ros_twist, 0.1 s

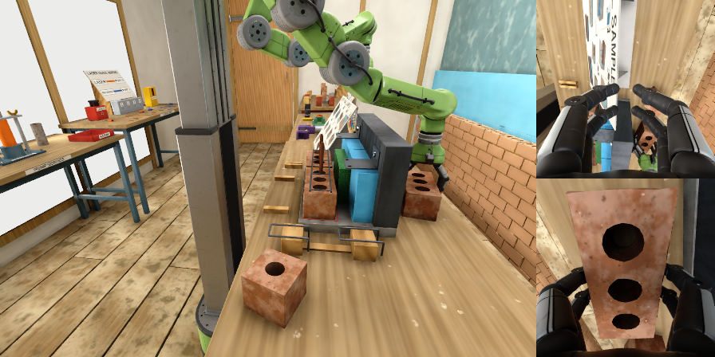R 563 -34 797, 0 0 -100, -97 23 0, 84, tips 18 -51 147, 18 49 147, -18 49 147, -18 -50 147. L 416 375 1049, 0 0 -100, 100 7 0, 18, tips 18 17 146, 18 -16 147, -18 -17 146, -18 17 147. Base. Camera 219 -834 1167, -16 90 -40, 99 15 -3

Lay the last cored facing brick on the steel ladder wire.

right_twist: {linear: {x: 0.001, y: 0.000, z: 0.059}, angular: {x: 0.00, y: 0.00, z: 0.00}}
right_gripper: {position: 0.069}
right_thumb: {thumb_x: 0.000, thumb_y: 0.000, thumb_z: 0.000}
right_index: {index_x: 0.000, index_y: 0.000, index_z: 0.000}
right_middle: {middle_x: 0.000, middle_y: 0.000, middle_z: 0.000}
right_ring: {ring_x: 0.000, ring_y: 0.000, ring_z: 0.000}
left_twist: {linear: {x: 0.000, y: 0.000, z: 0.000}, angular: {x: 0.00, y: 0.00, z: 0.00}}
left_gripper: {position: 0.018}
left_thumb: {thumb_x: 0.000, thumb_y: 0.000, thumb_z: 0.000}
left_index: {index_x: 0.000, index_y: 0.000, index_z: 0.000}
left_middle: {middle_x: 0.000, middle_y: 0.000, middle_z: 0.000}
left_ring: {ring_x: 0.000, ring_y: 0.000, ring_z: 0.000}
cmd_vel: {linear: {x: 0.000, y: 0.000}, angular: {z: 0.00}}
